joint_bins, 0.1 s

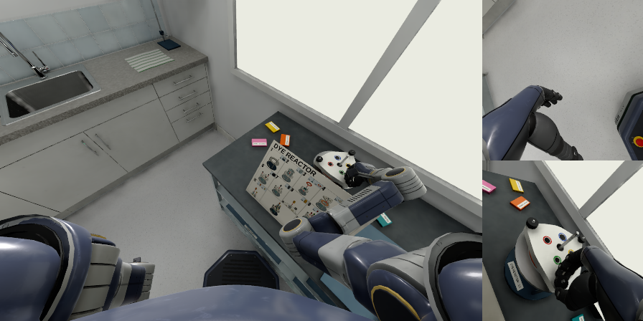R joints -15 25 70 103 2 -84 -44, 427 -419 979, 0 0 -100, 97 -24 0, 16, tips 11 32 123, 24 62 124, 5 64 125, -10 40 62, -21 39 56. L joints 96 17 0 23 -7 -35 -33, 29 468 594, -38 -44 -81, -38 -72 57, 96, tips 15 12 123, 21 -106 124, 4 -106 125, -13 -107 122, -28 -104 102. Torso joints 720. Base. Camera 104 4 1570, 57 2 -82, 4 -100 0

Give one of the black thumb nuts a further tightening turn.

118 127 132 131 118 134 149 2 129 128 128 128 127 128 128 127 128 128 128 127 128 128 128 128 128 128 128 128 128 128 255 128 128 128 128 128 128 128 128 128 128 128 128 128 128 128 128 128 128 128
